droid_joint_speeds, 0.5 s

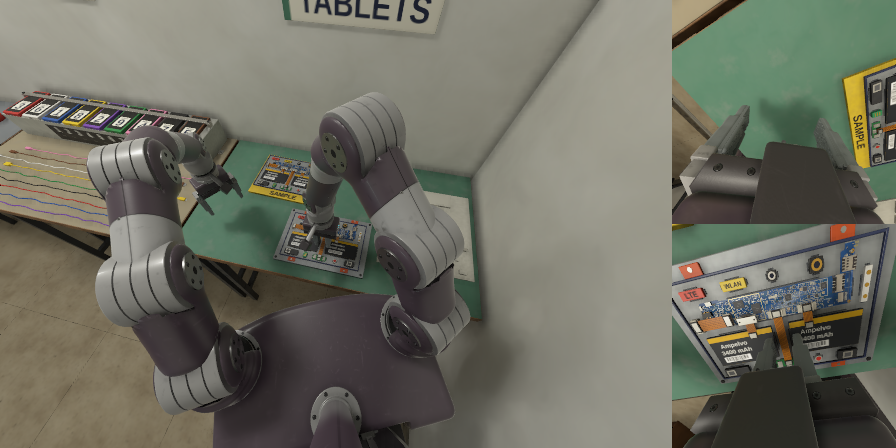R joints -25 30 12 119 0 19 52, 361 -47 41, 0 0 -100, -44 -90 0, 26. L joints 6 38 21 69 0 51 23, 546 243 87, 1 0 -100, 50 -87 1, 94. Torso joints 674. Base. Camera 11 -13 715, 51 -11 -85, -21 -98 0

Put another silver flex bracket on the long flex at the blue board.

[0.35, -0.14, -0.02, 0.25, 0.02, -0.10, 0.24, 0.72, 0.00, -0.04, 0.12, -0.09, 0.00, 0.01, 0.00, 0.00, 0.009, 0.000, 0.000, 0.000]
